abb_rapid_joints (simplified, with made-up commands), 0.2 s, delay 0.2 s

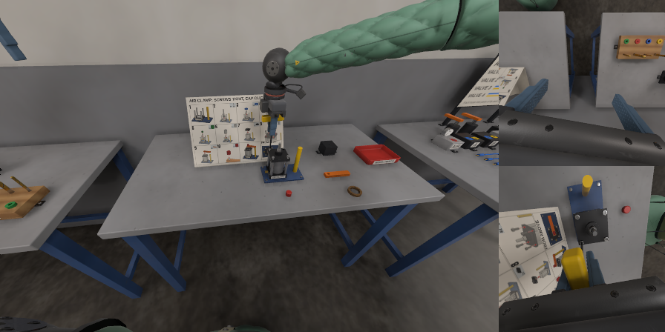R joints 123 27 -116 107 -64 73 142, 707 -11 201, 0 -1 -100, -96 -29 0, 17. L joints 12 121 2 100 123 -98 10, 546 657 447, 0 0 -100, 0 100 0, 110. Torso joints 573. Base. Camera 144 15 502, 76 8 -65, 10 -99 0
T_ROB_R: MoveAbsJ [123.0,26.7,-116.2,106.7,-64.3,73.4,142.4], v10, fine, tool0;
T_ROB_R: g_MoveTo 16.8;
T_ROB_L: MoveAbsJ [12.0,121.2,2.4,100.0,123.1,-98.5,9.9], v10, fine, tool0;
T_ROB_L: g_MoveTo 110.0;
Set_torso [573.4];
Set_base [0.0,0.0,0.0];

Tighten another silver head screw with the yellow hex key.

T_ROB_R: MoveAbsJ [117.6,28.8,-109.4,106.8,-68.5,78.4,92.0], v150, fine, tool0;
T_ROB_R: g_MoveTo 0.8;
T_ROB_L: MoveAbsJ [12.2,121.1,2.3,100.0,123.0,-98.5,9.9], v10, fine, tool0;
Set_torso [574.3];
